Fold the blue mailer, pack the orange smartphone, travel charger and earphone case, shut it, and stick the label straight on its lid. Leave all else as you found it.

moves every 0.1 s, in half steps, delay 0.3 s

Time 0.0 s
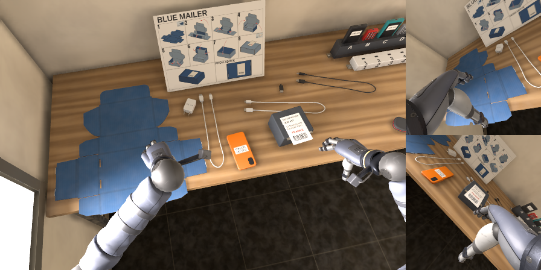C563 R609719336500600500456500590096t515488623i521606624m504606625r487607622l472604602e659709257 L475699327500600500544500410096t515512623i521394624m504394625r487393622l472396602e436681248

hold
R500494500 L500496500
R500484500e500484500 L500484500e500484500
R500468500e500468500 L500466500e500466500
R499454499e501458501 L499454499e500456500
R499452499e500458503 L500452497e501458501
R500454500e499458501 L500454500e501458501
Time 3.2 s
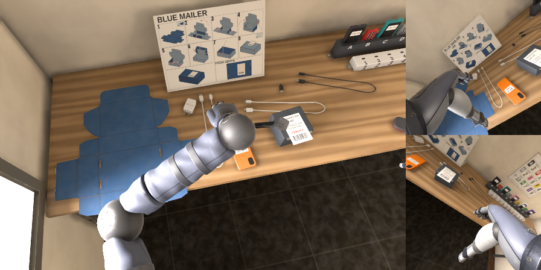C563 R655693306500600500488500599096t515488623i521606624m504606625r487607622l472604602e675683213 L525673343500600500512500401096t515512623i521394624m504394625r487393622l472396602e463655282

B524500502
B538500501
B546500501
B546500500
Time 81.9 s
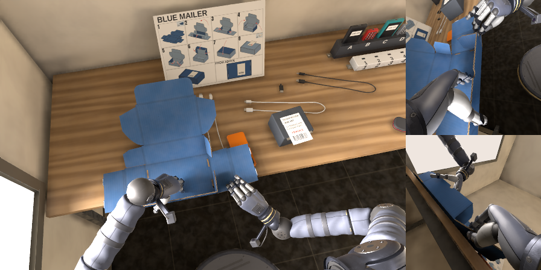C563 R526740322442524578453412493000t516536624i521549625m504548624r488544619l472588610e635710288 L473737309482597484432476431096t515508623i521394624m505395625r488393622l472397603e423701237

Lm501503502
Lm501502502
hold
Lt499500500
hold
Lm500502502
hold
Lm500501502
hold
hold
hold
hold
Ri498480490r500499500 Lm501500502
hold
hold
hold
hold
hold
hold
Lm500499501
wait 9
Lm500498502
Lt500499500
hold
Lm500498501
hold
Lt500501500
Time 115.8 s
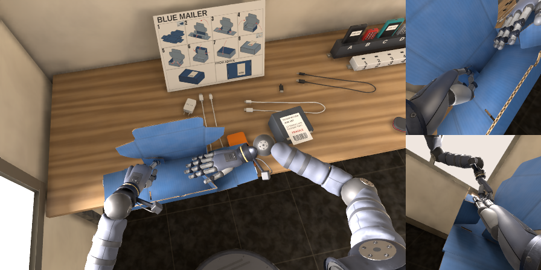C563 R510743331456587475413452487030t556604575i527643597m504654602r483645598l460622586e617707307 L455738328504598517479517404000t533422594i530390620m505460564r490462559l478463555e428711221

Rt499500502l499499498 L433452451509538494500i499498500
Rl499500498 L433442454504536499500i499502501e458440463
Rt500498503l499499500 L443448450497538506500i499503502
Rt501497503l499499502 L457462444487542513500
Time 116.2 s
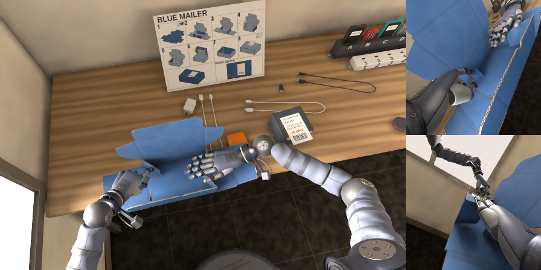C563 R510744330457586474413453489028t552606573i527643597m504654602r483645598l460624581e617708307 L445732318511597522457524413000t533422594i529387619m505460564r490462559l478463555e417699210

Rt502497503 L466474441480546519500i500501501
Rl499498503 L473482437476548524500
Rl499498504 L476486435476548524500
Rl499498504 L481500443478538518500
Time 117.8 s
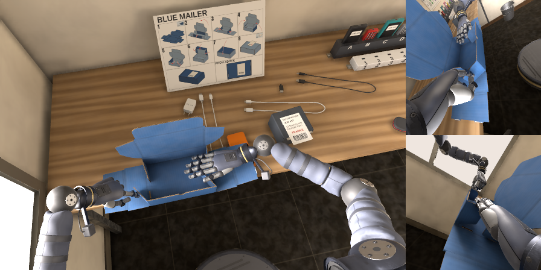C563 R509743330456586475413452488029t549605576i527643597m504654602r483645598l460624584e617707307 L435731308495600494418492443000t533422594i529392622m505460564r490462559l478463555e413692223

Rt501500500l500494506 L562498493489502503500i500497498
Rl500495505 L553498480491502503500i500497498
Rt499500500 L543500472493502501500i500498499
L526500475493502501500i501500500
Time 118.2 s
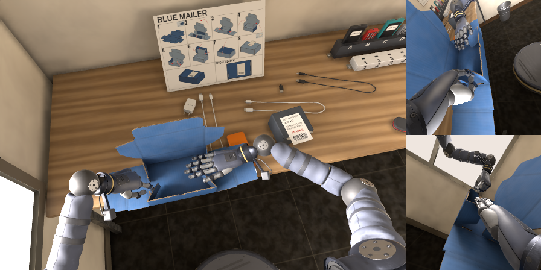C563 R510743330456586475413452488029t550605575i527643597m504654602r483645598l460622586e617707307 L448729310492599486418486445000t533422594i528391621m505460564r490462559l478463555e416694231

Rl499498502 L512502489i501500500
Rt499500501 L487504510501500499500
L458504532507498496500
L433502534510498496500
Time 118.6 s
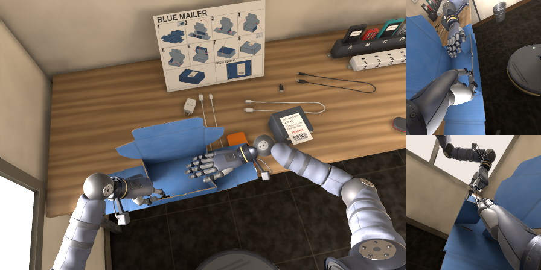C563 R510743330456586475413452488028t550605574i527643597m504654602r483645598l460621587e617707307 L454729305491598482418482446000t533422594i528390620m505460564r490462559l478463555e416694230

L422498520511498497500i501500501
L418496499511498497500
Rl500498503 L415494482513496496500i500501501
L420504463517488489500
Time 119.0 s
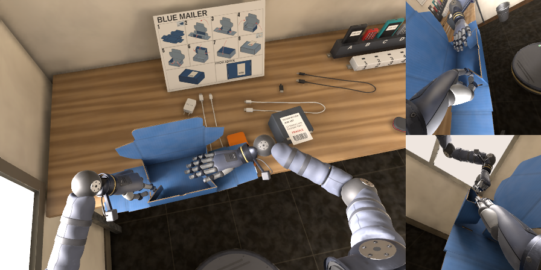C563 R510743330456586475413452488028t550606574i527643597m504654602r483645598l460622586e617707307 L442729311493599489418488444000t533422594i529389620m505460564r490462559l478463555e415693229

Rl500498503 L430518442526478478500
Rl499497503 L446524435530470474500
Rl499498503 L463522450529464478500
L474522464527462479500
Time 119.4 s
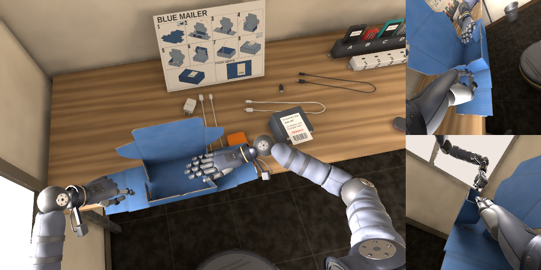C563 R510743330456586475413452488028t550606574i527643597m504654602r483645598l461624584e617707307 L426730303503600503423504436000t533422594i529390621m505460564r490462559l478463555e411690211

Rl499497504 L478522469526462481500e517486408
Rl499495506 L478522469526460481500
L479522470526460481500
Rl499494506 L485520476520470486500
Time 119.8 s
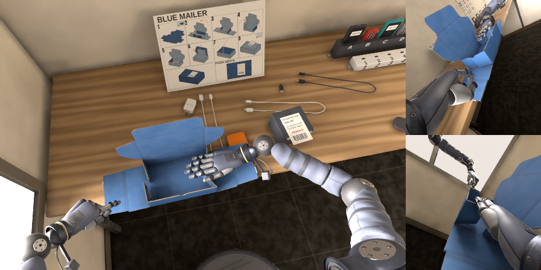C563 R510743330456586475413452488028t550606574i527643597m504654602r483645598l460625583e617707307 L419734294515595527446531421000t533422594i529390621m505460564r490462559l478463555e413686188

Rl500494506 L492512489510486493500
hold
Rl499498502
Rl499498502
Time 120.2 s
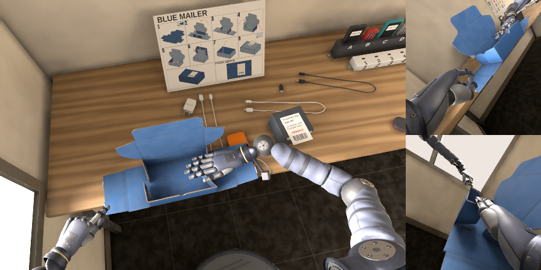C563 R510743330456586475413452488028t550606574i527643597m504654602r483645598l460622586e617708307 L416736289517588544468548418000t533422594i529390621m505460564r490462559l478463555e422692176

hold
hold
L500504506
hold
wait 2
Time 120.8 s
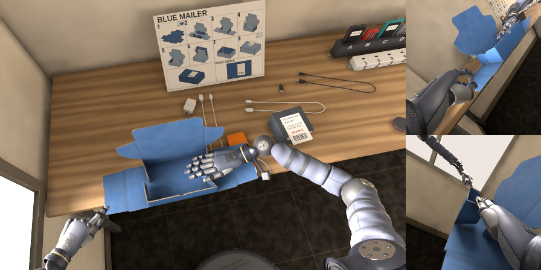C563 R510743330456586475413452488028t549606574i527643597m504654602r483645598l460622586e617708307 L416737289517588544468547418000t533422594i529390621m505460564r490462559l478463555e422692176

Lt500501502i499500500
Lt499515516i497501501m500502512r500502504l500500501
Rl500498503 Lt494544530i495503502m500490540r500504524l502505511
Lt489571527i494504502m499459556r498475557l499494540
Rl500498502 Lt486570512i495503502m499436544r497443556l495460552
Rl499497503 Lt488548499m499446519r498431532l491431532
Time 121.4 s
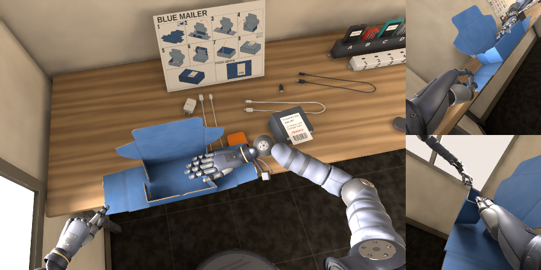C563 R510743330456586475413452488028t549606574i527643597m504654602r483645598l460622586e617708307 L416737289517588544468547418000t532431605i527390622m505462572r490464562l478463556e422692176

Lr500460507l496446507
Lt497509498m500490499r500483498l498471493
Lr500492498l500490496
Rl499497504
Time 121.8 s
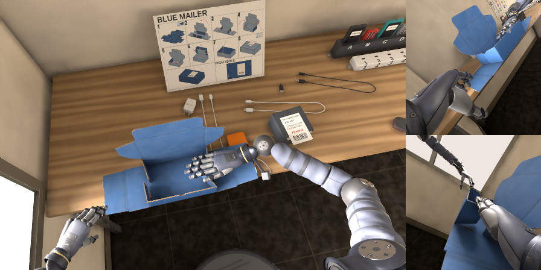C563 R510743330456586475413452488028t549606574i527643597m504654602r483645598l461623585e617708307 L416737289517588544468547418096t517507624i521394624m504399626r488405624l472413609e422692176

Ll500498499
Rl499497504 L513522493510496496500t500492501i500512501m500509500r500510500l501505503
Rl499497504 L539560477528492489500t500484501i500516501m500512500r500513500l501509504
Rl499496504 L551586470538488488500t500485501i500513500m500512500r500512500l500509504e640620475
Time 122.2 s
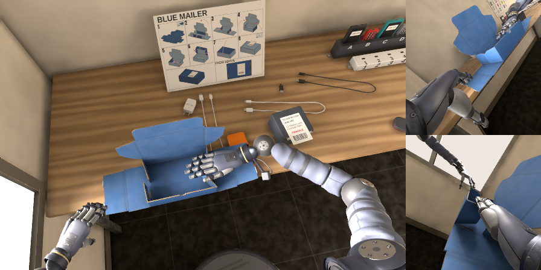C563 R510743330456586475413452488028t549606574i527643597m504654602r483645598l460624584e617708307 L416737289517588544468547418096t515512623i521394624m504394625r488394621l472396603e422692176

Rl499495505 L546590478538484488500t499488500i500512500m500512500r500512500l500507503e644608500
L530586496533480491500t499487500i500513500m500512500r500513500l500510503e624588528
Rl499497503 L514584514527476493500t500488500i500506500m500512500r500512500l500511502e600572548
L502572528520474498500t500496500i500505500m500505500r500505500
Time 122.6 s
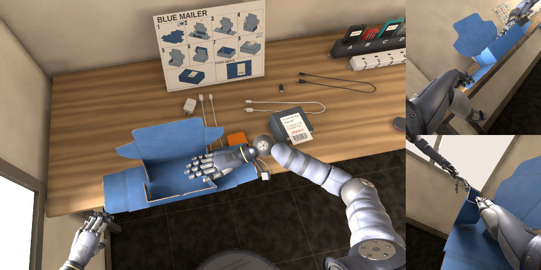C563 R510743330456586475413452488028t549606574i527643597m504654602r483645598l460623585e617707307 L424749285519575563477566428073t516497624i521410625m504407625r488407621l472405607e447714173

L498556535514472497500t500497500i500503500m500505500r500504500l500505500
Rl499497503 L495534541510470499500t500498500m500501500l500503500
L495512547506468500500t501482497i500509499m500505499
Rl499497504 L495486538501476501500t500496500i500502500m500501500
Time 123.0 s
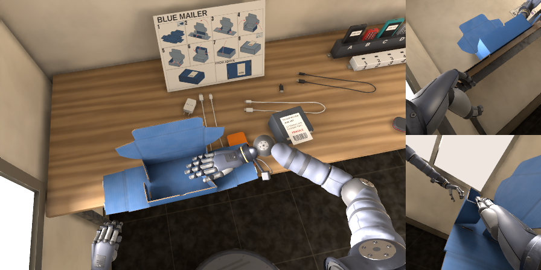C563 R510743330456586475413452488028t549606574i527643597m504654602r483645598l460622585e617708307 L426765289509560579493580440051t515486624i521421625m504419625r488420621l472417609e466727184

Rl500497504 L498464518500492500500t500503500i500498500m500501500
Rl500497503 L500450506499506499500
Rt500499501l499497503 L500448503499510499500e465484467
L500448503499514501500e457480470
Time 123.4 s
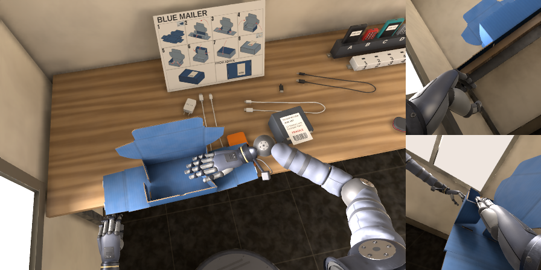C563 R510743330456586475413452488028t549606574i527643597m504654602r483645598l460623585e617708307 L425765297494557582504582443038t515477624i521426625m504422625r488422621l472420609e474730189

Rl499498503 L501450504499520501500e445478475
L504450507497528500500
Rt500500502 L507454510494538500500
L507458513493544501500
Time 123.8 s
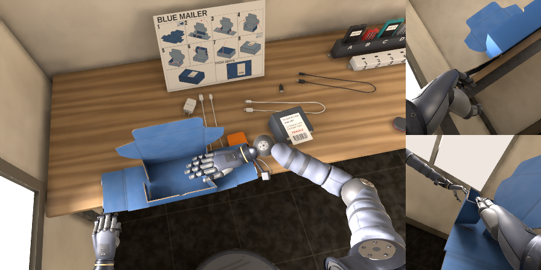C563 R510743330456586475413452488028t549606574i527643597m504654602r483645598l460623585e617707307 L425754297501558582499582442045t515483624i521423625m504423625r488422621l472420609e465726182

Rt499500501 L507466513493546501500
L505470514494546503500
L504476516494546503500e426468547
Rt503498500 L504480516494546503500e431470555
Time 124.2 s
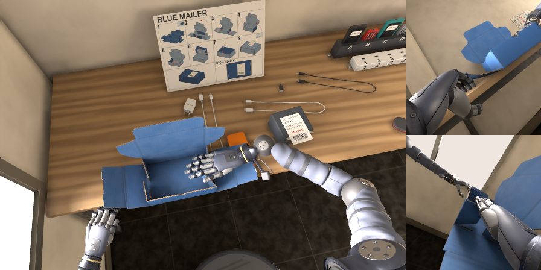C563 R510743330456586475413452488028t550606575i527643597m504654602r483645598l460623585e617707307 L428744298524561576481579442045t515483624i521423625m504423625r488422621l472420609e446719184

Rt505498500 L504482516494546503500e442474564
Rt504499500l500497503 L505480517496544504500m500499500e452476571
Rt501500501 L507478519496544504500m499499501e459476576
Rt499499501 L514476520496546504500
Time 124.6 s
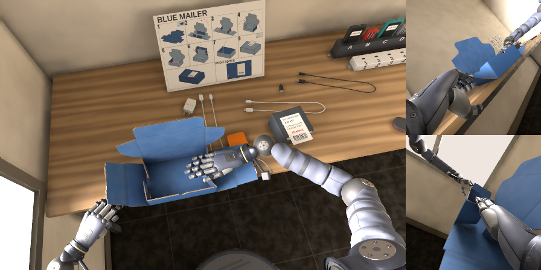C563 R510743330456586475413452488028t550605574i527643597m504654602r483645598l460623585e617707307 L430739300547564561460577450045t515483624i521423625m504423625r488422621l472420609e432713196

Rt501498501 L524472522494546506500
L536466526494544506500
Rt501499502 L545464529496542507500m501500500
Rt502499502l499497503 L553466532497534508500
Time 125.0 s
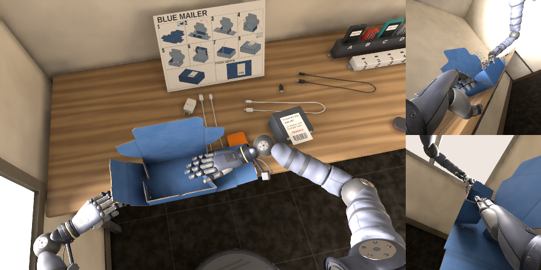C563 R510743330456586475413452488028t552605573i527643597m504654602r483645598l460623585e617707307 L433733303562567540443574465045t515483624i521423625m503422626r488422621l472420609e424708213

Rt500499502 L559470532497526508500
Rt497499503 L559478529496516510500m500498499
L553484529496506513500
Rt497500503 L550496529495500518500i500495501m500495501e498496510
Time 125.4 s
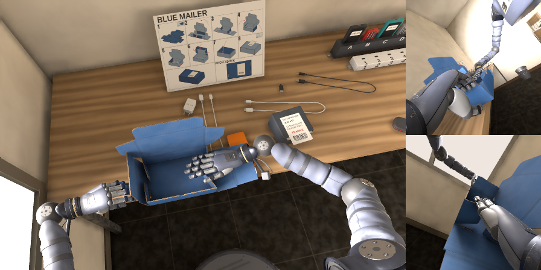C563 R510743330456586475413452488029t554605573i527643597m504654602r483645598l461622585e617707307 L444726308567572520431570481045t515483624i521423625m504424626r488422621l472420609e424706227

Rt497500502l499498503 L542512529494500525500i500492502m500495502e496492510
Rt498499501 L532524525491498531500i500492502m500495502
Rt499499501 L522530520491498534500i500494501m499496501
Rt500499501 L512528516491498537500i500500499
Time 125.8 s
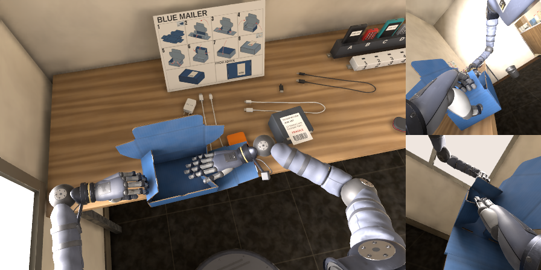C563 R510743330456586474413452488029t553605575i527643597m504654602r483645598l460622585e617707307 L454723312559580514422560482042t515483624i521427624m504424624r488422621l472420609e424704231

Rt499500501 L508526511491500539500i500502499
L507522510491500539500m500501501
Rt498500501l500497503 L506522509491498537500i500502500
L504522507492498532500m500503500
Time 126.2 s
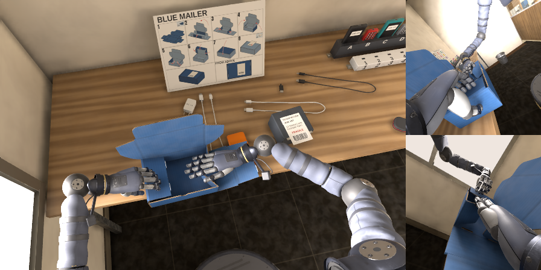C563 R510743330456586475413452488029t551605575i527643597m504654602r483645598l460623585e617707307 L457728316536593508410537479048t515483624i521421625m504419625r488422621l472420609e422701234

Rl500497503 L501522504492498530500i500502501
Rt499500501 L501518504494500523500i500503500m500503499
Rl499497504 L500510503
L499506501500500503500
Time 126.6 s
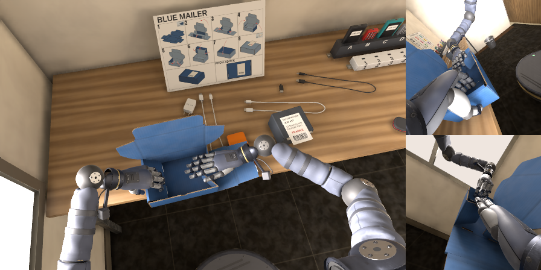C563 R510743331456586475413452488028t549605575i527643597m504654602r483645598l460623585e617707307 L458732316511599503403511478047t515483624i521422625m504421626r488422621l472420609e421699237

hold
Rt499500500 L497504503
Rl499497503
R501522496 L496510501499502499500t500492500i500500501r500508500l500508500
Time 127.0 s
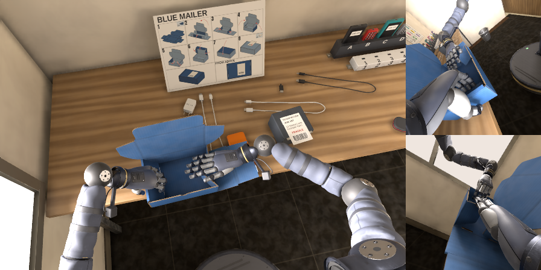C563 R510743331456586475413452488028t550605575i527643597m504654602r483645598l460623585e617707307 L458733316503600501403503477045t515483624i521423625m504422625r488422621l472420609e421698238

R499516496l500497503 L490520498499504499500t500489500r500512500l500512500
R496508496l500497504 L486524497500506497500t500489500m501500500r500512500l500511500
R496504496 L486522497500506497500t500490500i500500499r500498500l501512500
R497502497 L489514497497506497500t500496500i500503499r500498500l500499500
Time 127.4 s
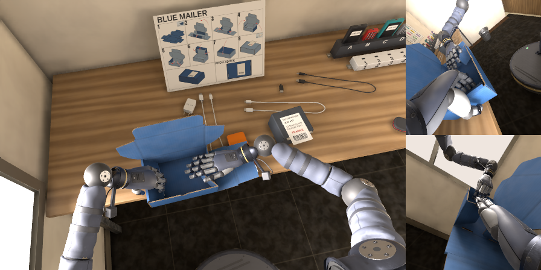C563 R510743330456586475413452488028t549606574i527643597m504654602r483645598l460623585e617707307 L458734316504600501402504478042t515479624i521422626m504423625r488426622l472425609e421699238

Rl500498502 L494504500494504497500t501493498i500509499m500504500r500501500l500495500
Rt503500499 L496500501494500497500t502480492i499517497m500509498r500504499
Rt504500499l500499500 L497498503493500496500t504467484i499523494m500513497r500506498
Rt504500499l500500499 L499494501493500496500t504469483i499521493m500510497r500506498l501502500
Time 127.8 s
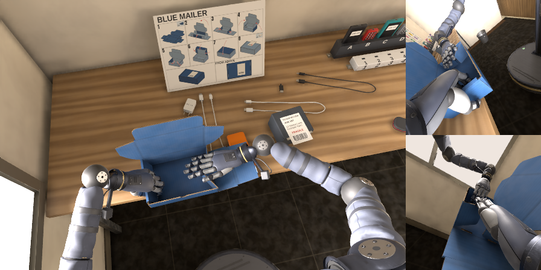C563 R509742330457586473412453489028t549605575i527643597m504654602r483645598l460621588e617707308 L455738315506600500402506483030t515469624i521425625m505423625r488428622l472432610e422699238

Rt503499500 L503492503493502496500t503474486i500517494m500509498
Rt503499500 L503494503493502496500t503477487i500519494l500503499
L501494504494500497500t503476487i500520493m500506499r500502500l500502499
Rt502499501l500500501 L501494504493500496500t503475486i499521492m500507498l500502500
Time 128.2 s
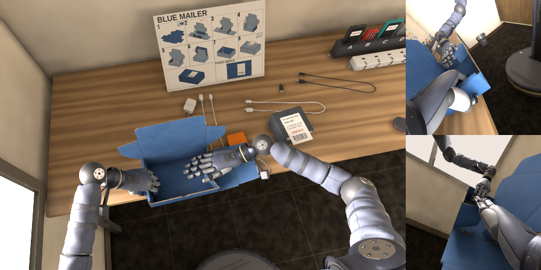C563 R509742330458586473412453489028t554605574i527643597m504654602r483645598l460621587e617707308 L454737315509599494402508482004t517455619i520436623m505435622r488436620l473430610e422698240

Rt502499501 L501494501489502494500t502474486i498522492m500508498r500502500
Rt503498501l500500501 L501496501482502493500t502474485r500502500l500502500
L501498504472502491500t502473485i499523491m500508497r500502500l500502500
Rt500500501 L503498506466502491500
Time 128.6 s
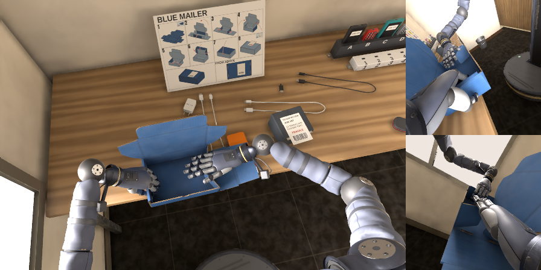C563 R509742330457586473412453489030t557604574i527643597m504654602r483645598l460622586e617707308 L454736315512599489402510482003t517455620i522437624m505437623r488437620l473433609e423698243

Rt498501500l501497503 L501498504463502491500t503472484i500524490m500509497r500503500l500502500
Rt497501500l501496504 L501500501463502491500
Rt497501501l500498502 L501502501468500492500t502472484i496522491m500507498
Rt500499502l500501499 L501508499472502494500t502473486i493519492m501505498l500502500
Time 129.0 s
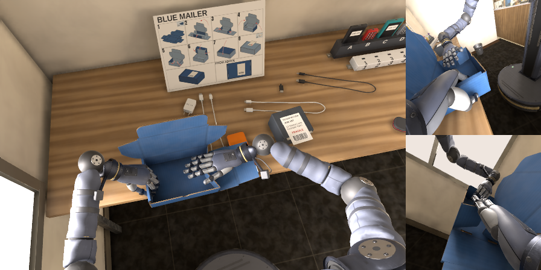C563 R509742330457586473412453489031t559603574i527643597m504654602r483645598l460623585e617707308 L455735315518593468403513481003t517455621i522437625m504438623r488438620l473435609e428695253

Rt501498503l500502498 L500514497482502495500t503477488i494516493m501502498r500502500l500501500
Rt499498503l500501498 L501522499t505481491i498513495m501502499r500501500
Rl500501498 L500530500t505483493i499511496m500500499l501501500
Rt502498502 L499536501t505483493i500510497
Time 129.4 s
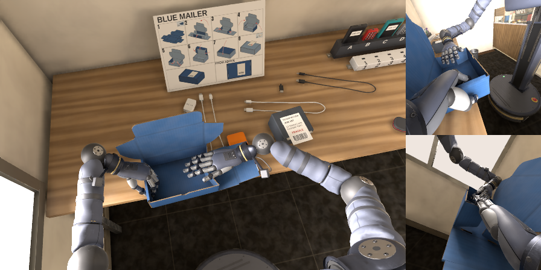C563 R509741330457586472412453490028t555605573i527643597m504654602r483645598l460621587e616707308 L455735314522585453403514480004t513458622i521439625m504440623r487440620l472438609e431694259

Rt502499502 L497540500t503482492m500501500r500501500
Rl500501499 L497542500t503480492i500511497m500502501
Rt502499500 Lt502478490i500512496m500503500
Rt502499500 L497540497r500501500
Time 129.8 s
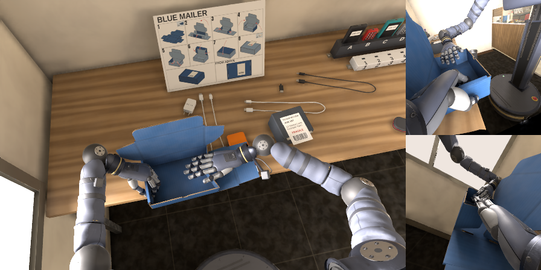C563 R510742329458586472412454490030t554604575i527643597m504654602r483645598l460623585e616707308 L455737315521587456403514482005t515460623i520440625m504440622r487441621l472439609e432694259

Rl500499501 Lt501481491i499511496
Rt502499500 Lt500483493i499509497m500501500
Lt500485494m499500500
Rl499500500 Li500508497
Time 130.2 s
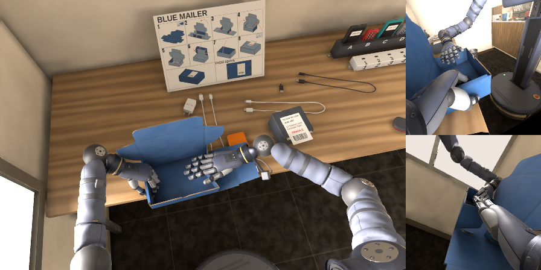C563 R510742329458586472412454490030t556603575i527643597m504654602r483645598l460623584e616707308 L455737315520588458403514483004t517460623i521440625m504441623r487442621l472439609e432694259

Rt501500500 Lt500492498i500504499m501500500
Lt500499500i499500500m501500500
Rl500500501 Lt500501500i500498500m501499500r500498500l500498500
Rl500499502 Lt499502499i500497500m500497500r500497500l500497500
Rt501500500 Lt499502499i500496500m500496500r500495500l500495500
Lt498510500i500492500m500491501r500491500l500492500
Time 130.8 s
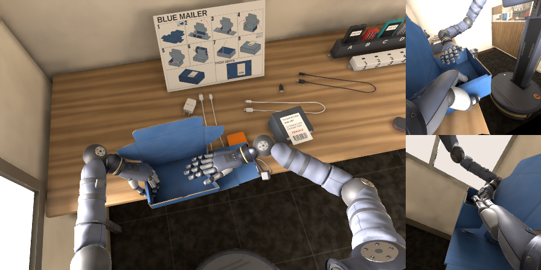C563 R510742329458586472412453490030t557603574i527643597m504654602r483645598l460623584e617707308 L456737315521588458403514483007t518462624i520439625m505440624r487442621l472439609e432694259

Rt499500500 Lt497519500i500488500m499486501r500486501l501488500
Rt497501500 Li500491500m499490501r500488501l501489500
Rt496501500 Lt499509501
Rt498501500
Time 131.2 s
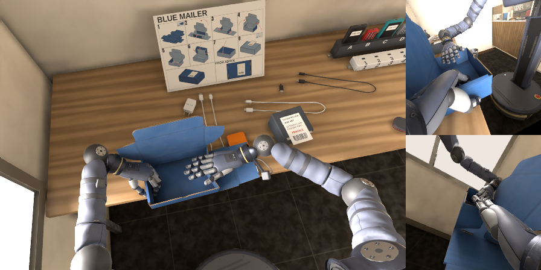C563 R510742329458586472412453489031t559603574i527643597m504654602r483645598l460623586e617707307 L456738316521588458403514482022t517469624i521432625m505433624r487434621l472431609e432694259

Rt499500500
Rt498501501 Lt500499500
Rt500500501
L493534493477496497500
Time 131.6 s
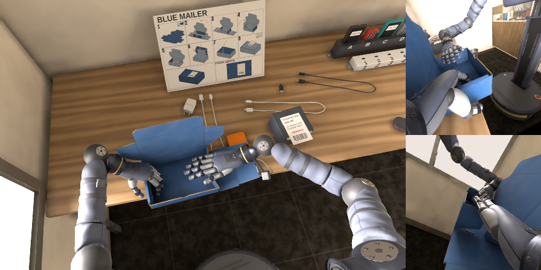C563 R510742329457586473412453489029t555604574i527643597m504654602r483645598l460623586e617707307 L456738316521588458403514482042t515482625i521425625m504425625r487425622l472423609e432694259

Rl501500500 L493532493486496500500
L494528491498496507500
R496504504t501500500l500501499 L496520490510496510500e478508466
R497500503l499500499 L497510489517498512500
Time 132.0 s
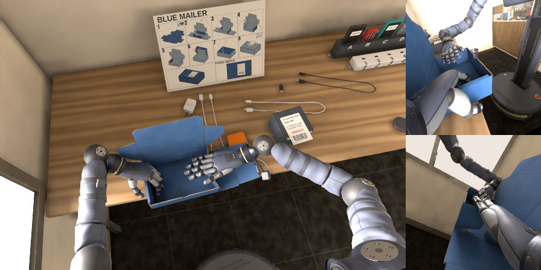C563 R510742329457586472412453489030t556604575i527643597m504654602r483645598l460623586e617707307 L456738316520589460403513482041t515481625i521425625m504425625r487425622l472423609e431695258

R500496500t501500500 L500500492522498512500
R500494500t499500500 L501494496529498513500
R501494501t501500500 L501490499534498515500
Rt499500500l500499501 L503490497534498515500
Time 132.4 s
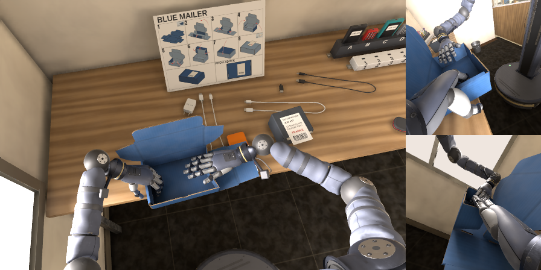C563 R509742330458586472412454489030t557603574i527643597m504654602r483645598l460623585e617707308 L455739315511596475402507482041t515481625i521425625m504425625r487424621l473422609e425697248

Rl500499501 L500492497525500512500
R499502499t499500500 L499496499513500504500
Rl500499501 L500502500503500500500i501500501
hold
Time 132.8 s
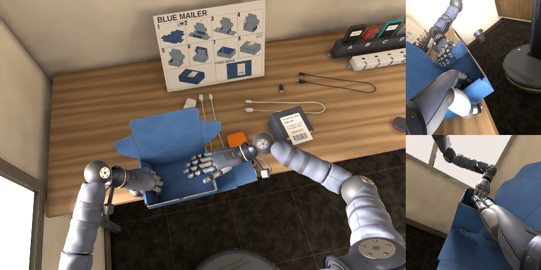C563 R509741330458586472412454490030t556603574i527643597m504654602r483645598l460622585e617706308 L455737315500600499402500482042t515481625i521425625m504425625r487424622l473422609e421697238

L500502500
Li500501500
hold
R501502499 L499502499
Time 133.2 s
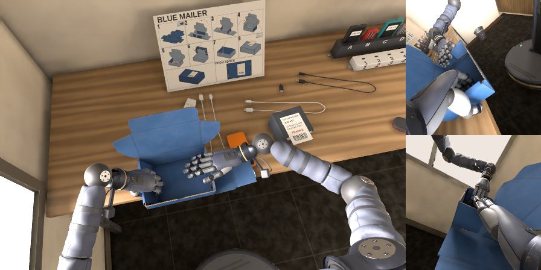C563 R509741330458586472412454490030t556603574i527643597m504654602r483645598l460622586e617706308 L455737315500600500402500482042t515481625i522424626m504425625r487424622l473422609e421698238

R503500497 Li500501499
Rl500500501 L500500497
Li499502499
R499502499
Rl500501499
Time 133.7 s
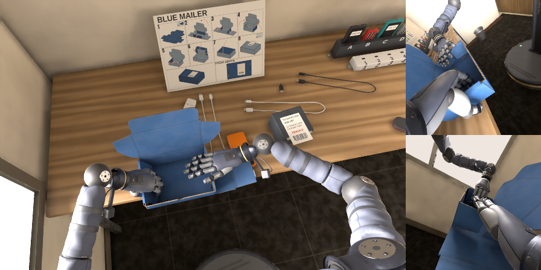C563 R510741329458586472412454490030t556603574i527643597m504654602r483645598l460622586e617706308 L455737315500600500402500482042t515481625i521425625m504425625r487424622l473422609e421698238

Lt500495500i500499500m500503500r500504500l500504500
Rl500501499 L494502497500502497500t500488500m500511501r500512500l500512500
L489504494500502494500t500488500m500502501r500512500l500512500
L487504493502502493500t500489500m500497500r500511500l500511500
L490502493499502493500t501488496i500508499m500503498r500498500l500497500
